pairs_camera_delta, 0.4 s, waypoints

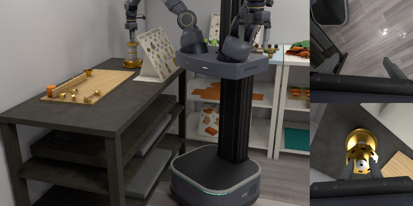R -151 -425 2266, 2 94 35, 35 32 -88, 36. L 382 -237 1310, 3 93 36, 54 29 -79, 110. Base. Camera 581, -3 -93 -35

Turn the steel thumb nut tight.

R: position x=+0 y=+0 z=+0 rotation rx=-1.5 ry=-49.8 rz=-18.5 | L: position x=+0 y=+1 z=-1 | base forward=+0 left=+0 turn_left=+0.1
